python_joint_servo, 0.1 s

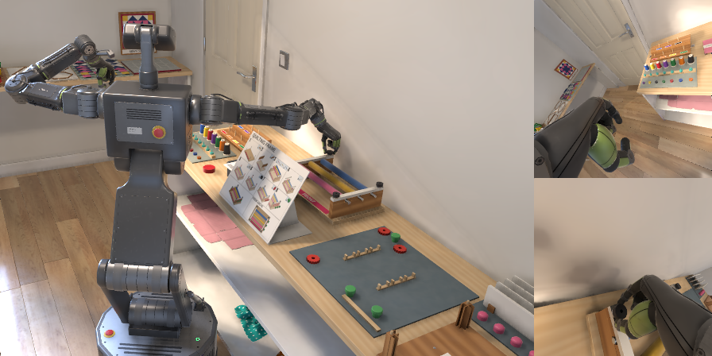R joints 66 68 -71 54 48 -83 94, 428 -709 927, 0 0 -100, -25 -97 0, 12, tips 9 27 125, 19 63 126, 7 45 69, -10 42 62, -22 41 56. L joints 83 73 -49 126 86 -89 36, 400 267 1168, 0 -1 -100, -96 27 0, 16, tips 17 -26 107, 17 -69 108, 6 -44 74, -10 -40 66, -22 -39 60. Torso joints 460. Base. Camera -1781 -431 1857, 90 0 -44, 3 -100 6
right.servo_j([1.144, 1.195, -1.243, 0.945, 0.838, -1.444, 1.646])
right.gripper.move(0.012)
right.move_thumb(0.009, 0.027, 0.125)
right.move_index(0.019, 0.063, 0.126)
right.move_middle(0.007, 0.045, 0.069)
right.move_ring(-0.010, 0.042, 0.062)
right.move_little(-0.022, 0.041, 0.056)
left.servo_j([1.450, 1.266, -0.856, 2.200, 1.509, -1.555, 0.637])
left.gripper.move(0.016)
left.move_thumb(0.017, -0.026, 0.107)
left.move_index(0.017, -0.069, 0.108)
left.move_middle(0.006, -0.044, 0.074)
left.move_ring(-0.010, -0.040, 0.066)
left.move_little(-0.022, -0.039, 0.060)
torso.move(0.460)
base.move(0.000, 0.000, 0.000)

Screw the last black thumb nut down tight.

right.servo_j([1.144, 1.195, -1.243, 0.944, 0.838, -1.444, 1.646])
right.gripper.move(0.000)
right.move_thumb(0.018, 0.035, 0.123)
right.move_index(0.016, 0.056, 0.124)
right.move_middle(0.007, 0.045, 0.068)
left.move_little(-0.021, -0.039, 0.059)
